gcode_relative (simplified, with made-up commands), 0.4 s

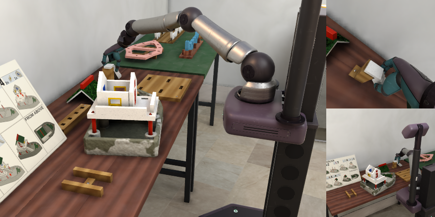R 760 -305 66, 0 0 -100, 100 2 0, 29, tips 15 24 124, 24 68 125, 7 68 125, -10 42 56, -22 42 51. Camera 50 1208 635, 25 -87 -43, -96 -29 1

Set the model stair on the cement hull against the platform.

G91 G1 X-10.0 Y13.1 Z34.3 A0.0 B0.0 C0.2 S14.6
